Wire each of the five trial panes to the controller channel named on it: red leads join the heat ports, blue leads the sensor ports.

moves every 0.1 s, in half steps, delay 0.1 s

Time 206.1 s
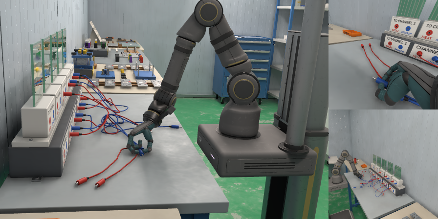C515 R485612519516584448405500470001t515530589i515550591m506536555e532502554

R502484500t502514492i503485492
R502470500t502515492
R500462500t501511495i502488494m500501499
R500464500t501507497i502492496
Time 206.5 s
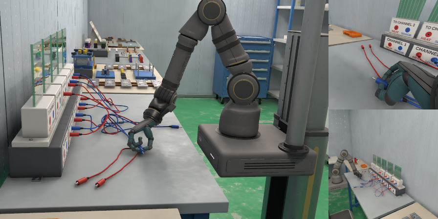C515 R485609519516584448405500470001t515529590i515549592m506537553e535501553

R498472500t501506497i500493496
hold
hold
hold
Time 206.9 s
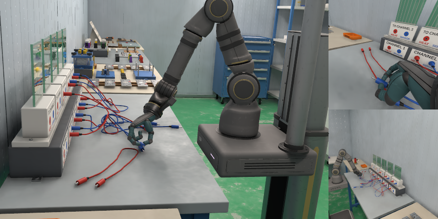C515 R485605519516584448405500470002t515529590i515549592m506538553e540499552

R500498502
hold
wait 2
R494494499502504498500
R484488497505512495500
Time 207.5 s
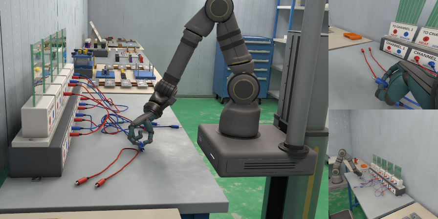C515 R485604519516584448405500470002t515529590i515549592m506538553e540499552

R467482493513524488500
R451480489520534482500
R444482486524538476500t500507496
R442484485524538475500
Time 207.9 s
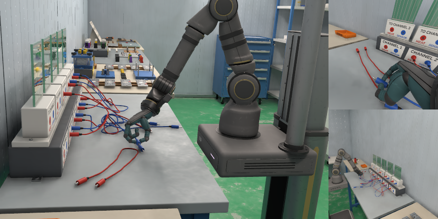C515 R481603519516586451402507480002t515529590i515549592m506538553e543497550

R443486488524536476500t499507497
R441488487522538476500
R437490486520542474500
R433492487519544471500
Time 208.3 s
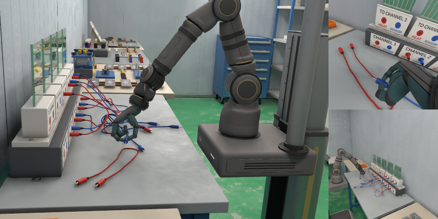C515 R472600517519589459402522502002t514529590i515549592m506538553e543497546

R427494488519552469500t501508496i502492495
R419496488517564467500t500507497i501493496
R416498484514576474500t501508496i502491495e455552404
R418500482509586488500t501510495i502490494
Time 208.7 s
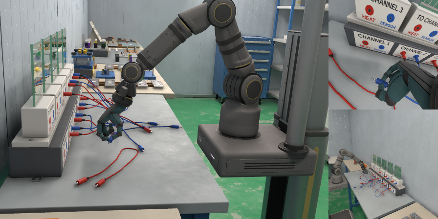C515 R461599514524589461412537530002t514529590i515549592m506538553e536502535

R429502480507588506500t501512494i502488493
R443504481507586524500t501513493i502487492
R457508482512582537500t502515491i501486491
R468510485520576547500
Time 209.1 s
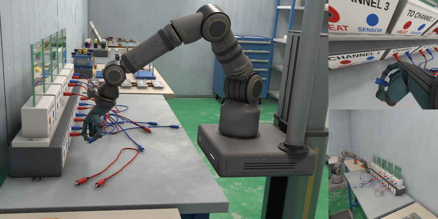C515 R448600511507590458437537568001t513529590i518549592m506538553e532510520

R477510485526568549500t503515491i503485490
R481508486529562545500
R485508486527552537500
R484508488521542527500
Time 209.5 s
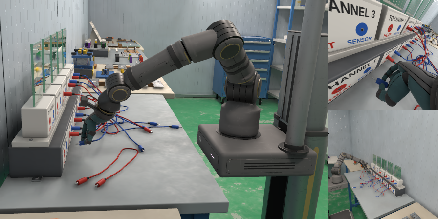C515 R442601509470592474463514592001t513530590i515549592m506538553e539522501

R487508493515530518500
R490508498508520508500t502511495i502488493
R494506501t501506497i501493496m500500499
hold
